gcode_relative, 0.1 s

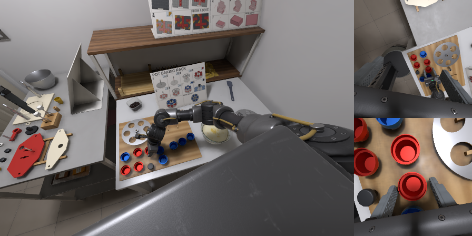R 437 2 796, 9 34 -94, 97 -26 0, 63. L 460 301 1242, 0 0 -100, 72 -69 0, 110. Base. Head -26 54. Camera 116 -31 1511, 53 -25 -81, -43 -90 0

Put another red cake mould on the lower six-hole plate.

T1 G91 G1 X0.1 Y0.3 Z-0.2 A0.0 B0.0 C0.0 S40.2
